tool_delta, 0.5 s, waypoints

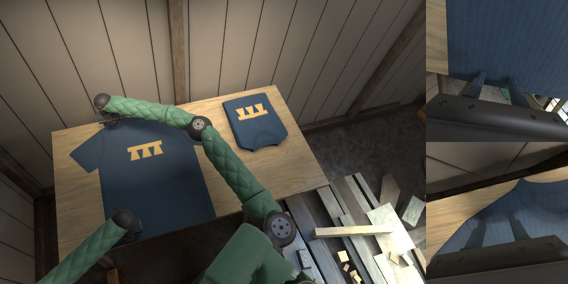R -467 1406 949, 0 100 0, 96 0 29, 50. L -286 1406 369, 0 100 0, 95 0 30, 50. Base. Camera 1430, 5 85 53, 100 -5 0

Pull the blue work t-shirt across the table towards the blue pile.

R500500511 L499499512 B500500500
